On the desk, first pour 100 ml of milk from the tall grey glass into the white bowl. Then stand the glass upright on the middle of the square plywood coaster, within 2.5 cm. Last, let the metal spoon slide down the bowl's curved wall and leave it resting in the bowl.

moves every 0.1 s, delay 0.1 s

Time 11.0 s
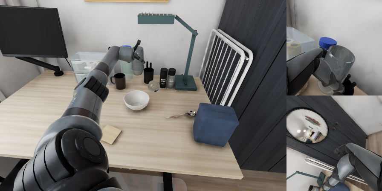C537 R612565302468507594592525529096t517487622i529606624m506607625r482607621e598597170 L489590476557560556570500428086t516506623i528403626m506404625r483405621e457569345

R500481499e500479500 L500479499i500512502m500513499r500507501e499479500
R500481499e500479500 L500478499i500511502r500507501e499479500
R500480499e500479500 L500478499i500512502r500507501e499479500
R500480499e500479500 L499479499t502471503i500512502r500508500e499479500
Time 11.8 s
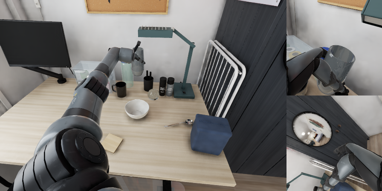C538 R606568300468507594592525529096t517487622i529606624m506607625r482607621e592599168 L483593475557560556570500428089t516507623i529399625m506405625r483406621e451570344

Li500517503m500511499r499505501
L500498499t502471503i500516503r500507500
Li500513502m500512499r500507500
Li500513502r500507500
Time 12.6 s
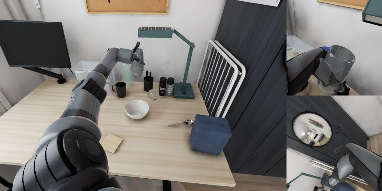C538 R606569300468507594592525529096t517487622i529606624m506607625r482607621e592599168 L482595473558561554568500427088t516507623i529399625m506405626r483406622e449571343

L487509472495510504500i500516503m499511499r499506500
L484511466494512504500i500515502r499506500
L481514460493514505500i501513502r499507500
L480515456492515506500i501512502m499512499r499507500e461505477
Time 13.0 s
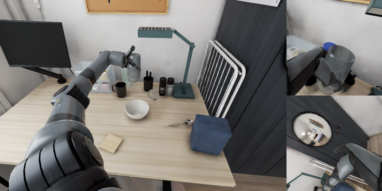C538 R606569300468507594592525530096t517487622i529606624m506607625r482607621e592599168 L477600460561568540557498418086t516506623i528403626m506405626r483406621e436573337

L479515454492516506500i501511502r499507501
L480515455492516506500i501511502m499513499r499506501
L480515455491516506500t501472503i501512502m499513499r499508501
L481515455491517506500i501512502m499513499r499507500
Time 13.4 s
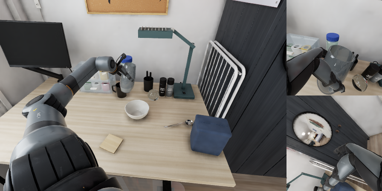C538 R606569300468507594592525530096t517487622i529606624m506607625r482607621e592599168 L470607441560578518537493408086t516506623i528403626m506405626r483406622e420575327

L480516455492517506500i501512502m499513499r499507500
L481516455492516506500i501511502m499513499r499507500e481506478
L482516456491516507500i501511502m499513499r499508501e484504480
L483517458491516508500i501511502m499513499r499508501
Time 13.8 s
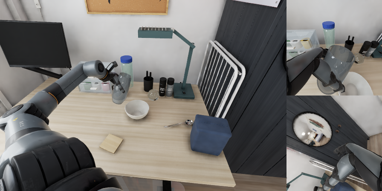C538 R606569300468507594592525530096t517487622i529606624m506607625r482607621e592599168 L462615421554584495516484403086t516506623i528403626m506405626r483406621e410577317

L485517462491514509500i501512502m499513499r499508501
L487517466490512511500t501473503i501512502m499513499r499507500
L491515473490510513500i501511502m499513499r499507500
L495515479491508515500i501511502m499513499r499507500
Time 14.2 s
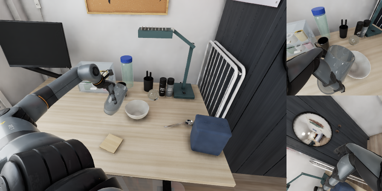C538 R606569300468507594592525530096t517487622i529606624m506607625r482607621e592599168 L456623405539588474500472404086t516506623i528403626m506405626r483406622e405575311

L499515487491506516500i501511502m499513499r499507501
L502514493492503517500i501511502m499513499r499508501
L505512498493501518500i502511502m499513499r499507501
L505511501493501518500i502511502m499513499r499507500
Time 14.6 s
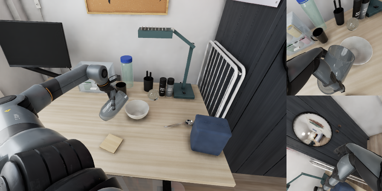C538 R606569300468507594592525529096t517487622i529606624m506607625r482607621e592599168 L455629400515591461502460408086t517506624i528403626m506405626r483406622e407568316

L505510502494501517500i502511502m499513499r499506500
R500501499 L505509502495500516500i502512503m499513500r499507500
L505508501496500514500t500474503i502512503m499514500r499508501
L504505501497501511500i502513503r499508501
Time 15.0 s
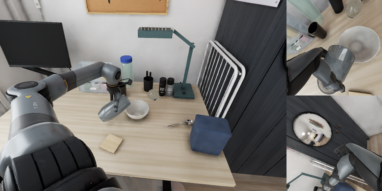C538 R606569300468507594592525529096t517487622i529606624m506607625r482607621e592599168 L456634400493588452513453412087t517506624i528400625m506404626r483406622e415563326

L503504500498501507500i501515503m499513499r499507500
L502502500498500505500i502515503m499512499r499505500
L501501500i502515503m499512499r499505500
Li502513502m499512499r499506500
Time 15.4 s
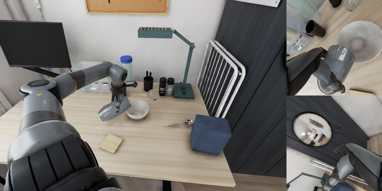C538 R606569300468507594592525529096t517487622i529606624m506607625r482607621e592599168 L457635400485585449517452414088t516507623i528401626m506405626r483406622e420564330

L500500499i502513502m499512499r499507500
Li502512502m499513499r499507501
Li502511502m499514499r499508501
Li502511502m499514499r499508501
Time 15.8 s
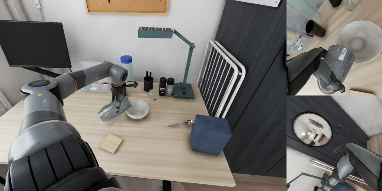C538 R606569300468507594592525529096t517487622i529606624m506607625r482607621e592599168 L457636400485585449517452414086t516506624i528403626m506404626r483405622e421564330

Lt500474503i502511502m499514499r499507500
L500499499i502511502m499514499r499507500
L499498499500500501500i502511502m499514499r499507500
Li502511502m499514499r499508501
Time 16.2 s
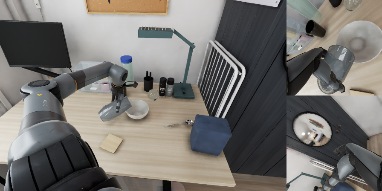C538 R606569300468507594592525529096t517487622i529606624m506607625r482607621e592599168 L457636400485585449517452414086t516506624i528402626m506404626r483405622e421564330

Li502511502m499514499r499508501
Li502511502m499514499r499508501
L501500500i502511502m499514499r499507501
L501500500499500502500t499475503i502511502m499514499r499507500
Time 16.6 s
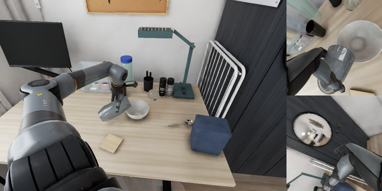C538 R606569300468507594592525529096t517487622i529606624m506607625r482607621e592599168 L457635400485585449517452414086t516506624i528402626m506404626r483405622e421564330

L501499500498500505500i503511502m499514499r498506500
L501498500498501507500i503511502m499514499r498506500
L501498500498501507500i503511502m499514499r499507501
L501497500498501506500i503511502m499514499r499508501
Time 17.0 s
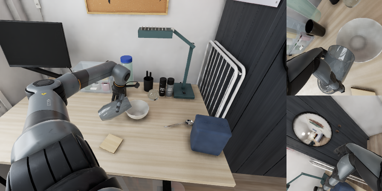C538 R606569300468507594592525529096t517487622i529606624m506607625r482607621e592599168 L457635400479582447520451415086t516506624i528402626m506404626r483405622e423565332

L501496500499501505500i503511502m499514499r499507501
L500496500499501504500t500475503i503511502m499514499r498507501
L500496500499501504500i503511502m499514499r498507500
L500496500499501503500i503511502m499514499r498506500
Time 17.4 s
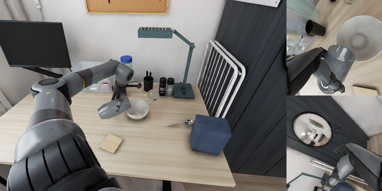C538 R606569300468507594592525529096t517487622i529606624m506607625r482607621e592599168 L457634400473580446522451416086t516506624i528402626m506404626r483405622e426565334

L500497500499501503500i503511502m499514499r498506500
L500498500499500503500i503511502m499514499r498507501
L501498500499500503500i503511502m499514499r498507501
L501498500499500503500i503511502m499514499r498507501
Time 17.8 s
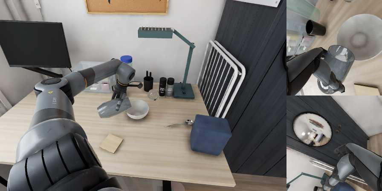C538 R606569300468507594592525529096t517487622i529606624m506607625r482607621e592599168 L456633400470578445524450417086t516506624i528402626m506404626r483405622e427565335

L502498500500500503500i503511502m499514499r498507501
L501499499499500503500i503511502m499514499r498507501
L501499499499500503500i503510502m499514499r498506500
L501499500499500503500i503510502m499514499r498506500
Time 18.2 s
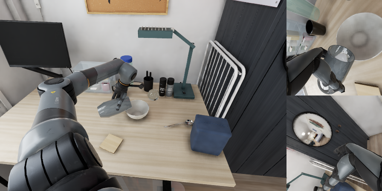C538 R606569300468507594592525529096t517487622i529606624m506607625r482607621e592599168 L457633400467576444526450417086t516506624i528402626m506404626r483405622e429565336

L501499500499500503500i503511502m499514499r498506500
L501498500499501503500i503511502m499514499r498507501
L502498500499501503500i503511502m499514499r498507501
L502498500499500503500i503511502m499514499r498507501
